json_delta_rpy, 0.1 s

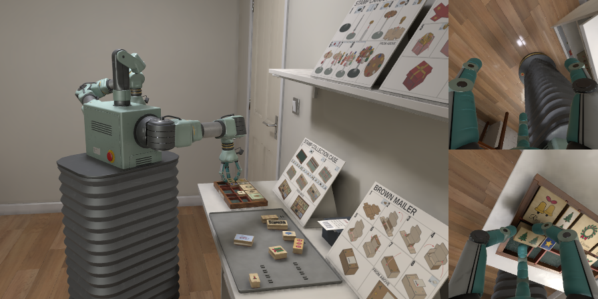R 596 -26 866, 6 -6 -100, -53 -85 2, 34, tips 0 -22 145, 24 12 146, -24 12 147. L 303 332 1114, 0 -1 -100, 76 -65 0, 142, tips 0 82 147, 71 -41 147, -71 -41 147. Base. Camera -797 -1339 1507, 69 68 -25, 70 -71 2

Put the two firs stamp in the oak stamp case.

{"right": {"grip": 0.33, "thumb": {"thumb_x": 0.0, "thumb_y": -1.4, "thumb_z": 1.0}, "index": {"index_x": 1.6, "index_y": 2.4, "index_z": 0.9}, "middle": {"middle_x": -0.8, "middle_y": 0.6, "middle_z": 1.0}}}
